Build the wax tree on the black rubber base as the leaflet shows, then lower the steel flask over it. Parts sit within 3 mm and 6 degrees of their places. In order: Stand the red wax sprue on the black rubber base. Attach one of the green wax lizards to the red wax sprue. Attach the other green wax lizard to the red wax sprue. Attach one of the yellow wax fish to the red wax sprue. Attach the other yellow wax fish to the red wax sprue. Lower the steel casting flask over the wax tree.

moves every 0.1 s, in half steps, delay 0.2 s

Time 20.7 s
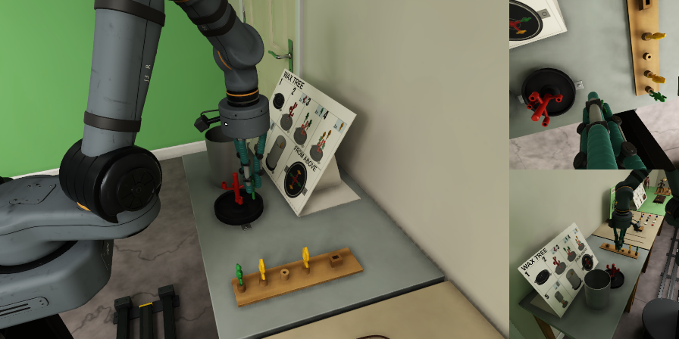C533 R488614415500600500571500429015e462501379

R463480595
R465496589
R468522579
R477546556
R490560527
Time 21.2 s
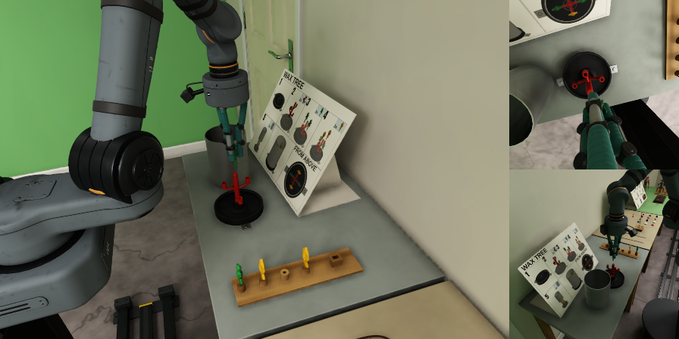C533 R478608440500600499570499429015e457503395

R500556504
R502538497
R499520497
R501510498
hold
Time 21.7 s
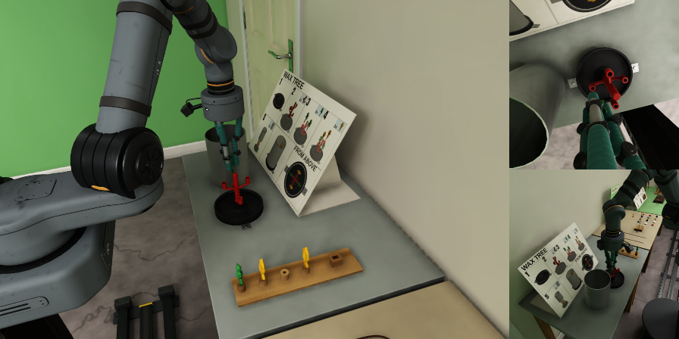C533 R475621448500600499570500429015e458509406

R501500498500502500500
hold
hold
hold
R501504503
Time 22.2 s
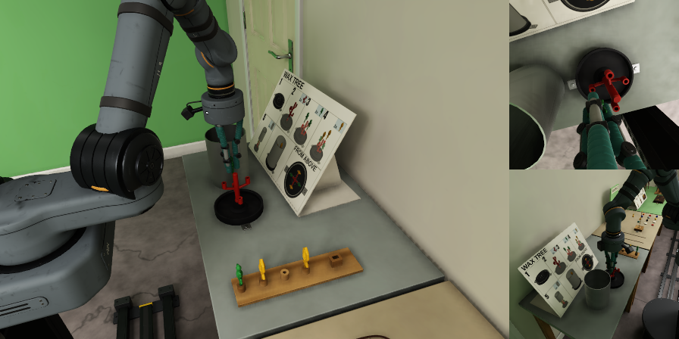C533 R475622448500600500570500428015e458510406

R501506503499500502500
R502508501
R500510500
R500512500
R500510500
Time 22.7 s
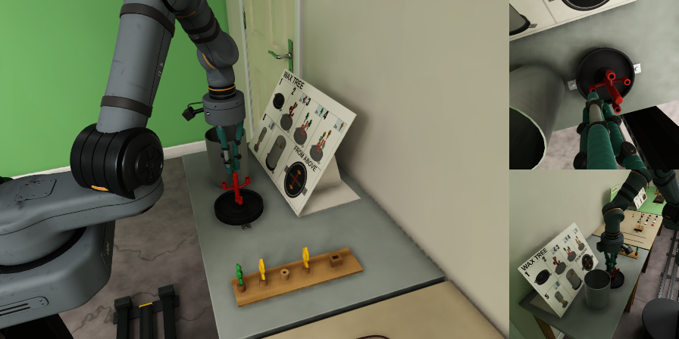C533 R475624448499600499570500428015e459510407

R500510500
R500510500
R500510500
R501510498
R501510498
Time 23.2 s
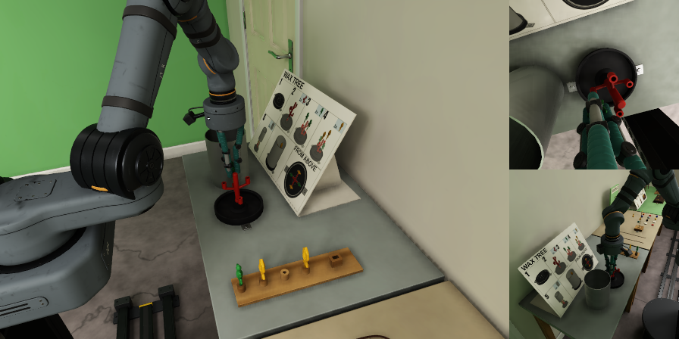C533 R475627448499600499570500428015e459512408

R500510500
R500510500
R500510500
hold
hold
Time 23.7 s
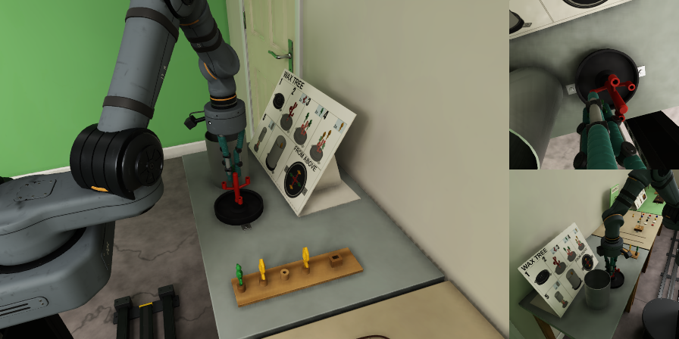C533 R475630448499600499570500428015e460513410

hold
R498500499500500500518
hold
hold
hold
hold
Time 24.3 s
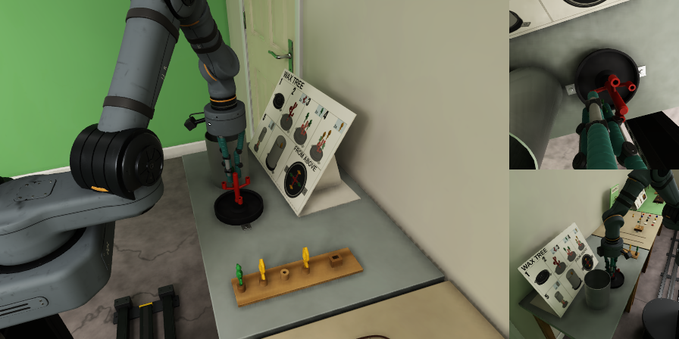C533 R475630448499600499570500428020e460513410

hold
R500492500
R500474500
R501450498
R501428491
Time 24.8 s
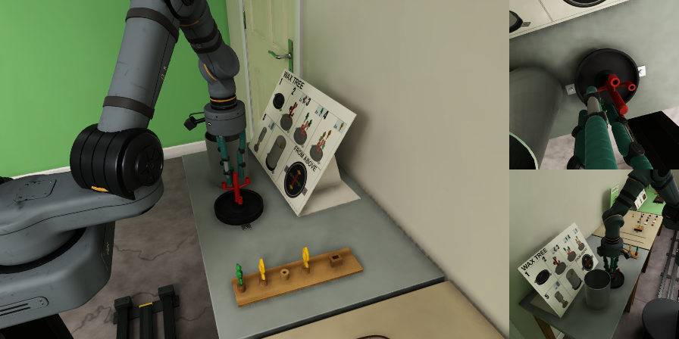C533 R475630448499600499570500428033e460513410

R504432467
R505458430
R507486404
R509500393499498502500
R508508395
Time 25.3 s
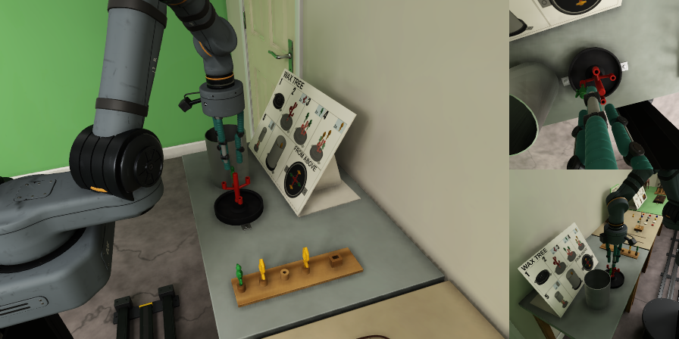C533 R475615440500600500570500428033e457504397

R507512396
R507512396498500499500
R507512396
R507512396
R507514396e501498426
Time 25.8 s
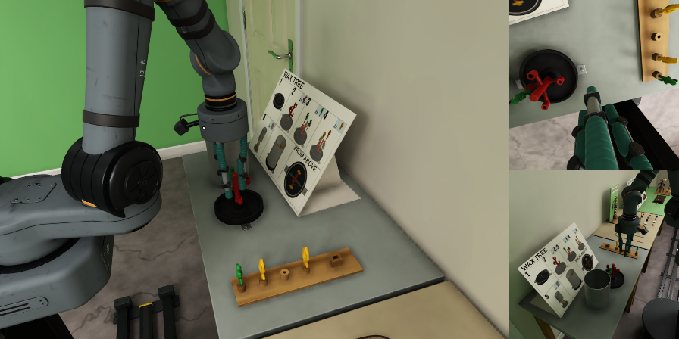C533 R478617412500600500571500429033e457499377

R506514398499498502500e500504423
R504516397e497506425
R507518408500500500500e496508434
R505520423e496506449
R504518444e503510469
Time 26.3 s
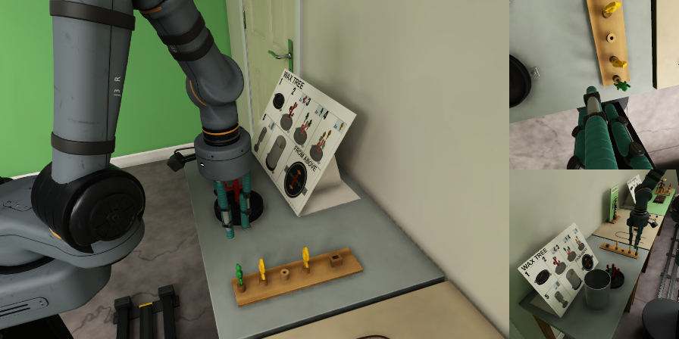C533 R480620384500600500571500430033e457499357

R502518466e505512484
R502514485500500500500
R500506496
hold
hold
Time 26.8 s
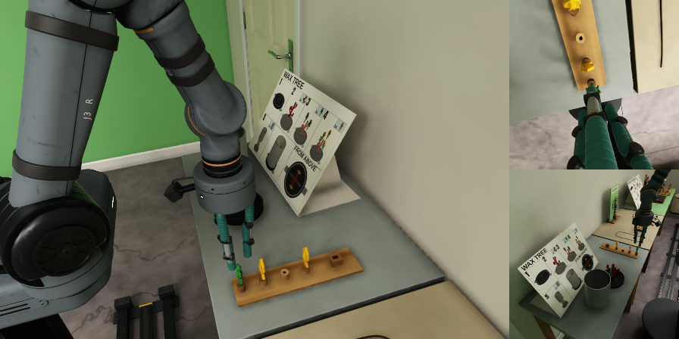C533 R481625370500600500571500430033e457501349

R502512501
R502524501
R502538501500502500500e518524513
R500546500e522532518
R498544499e523530519
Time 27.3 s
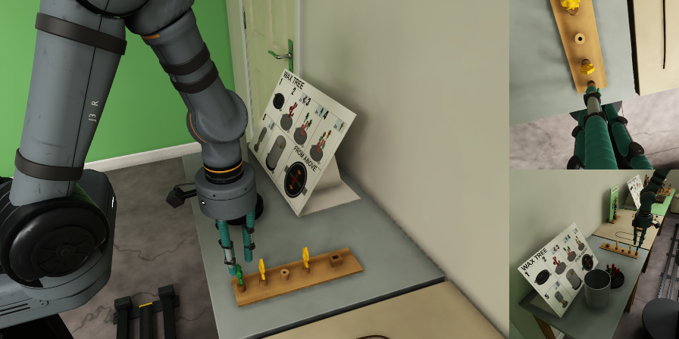C533 R481629370500600500571500430033e459502351

R499536502
R502528501
R500518500
R500508500
hold
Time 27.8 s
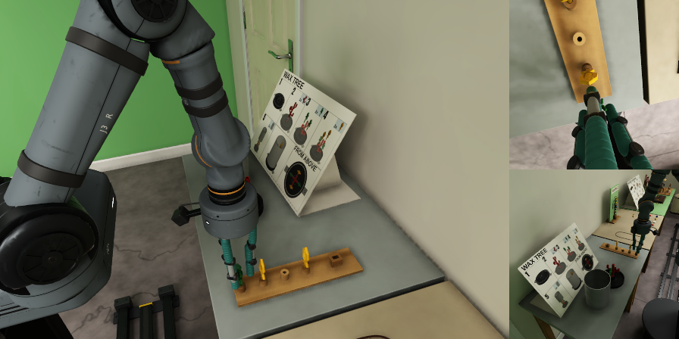C533 R481640370500600500571500429033e465510356

hold
R500500500500500500477
hold
hold
hold
hold
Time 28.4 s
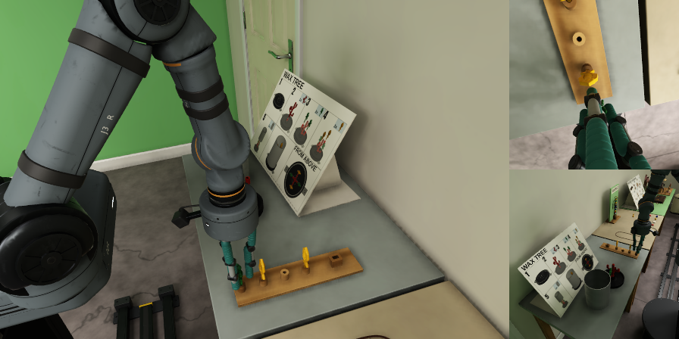C533 R481640370500600500571500429025e465511356

hold
R500496500
R500480500500500500494
R501460503
R501436514
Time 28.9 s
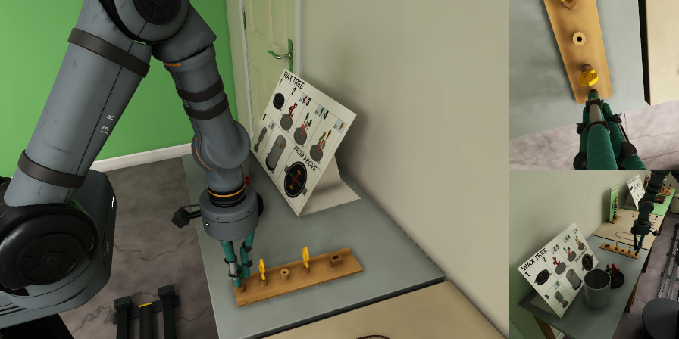C533 R481640370500600500571500429015e465510356

R501422533
R498434564
R497456592
R499474609
R498482614
